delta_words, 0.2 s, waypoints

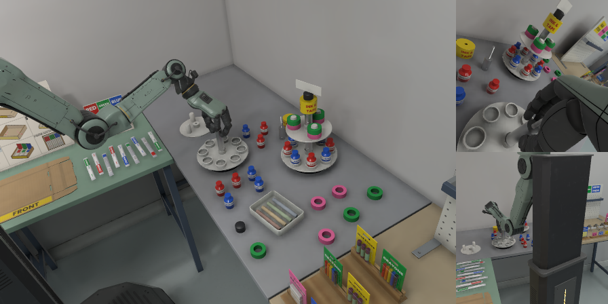R -145 754 1087, -1 100 0, 89 1 -46, 26, tips 20 33 149, 31 78 150, 8 78 150, -13 50 72. Base. Camera 893, -9 62 78, 99 14 0

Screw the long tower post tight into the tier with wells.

R down 1 ccw 18 open 1t500500500i500500500m500500500r500499506 B500500500
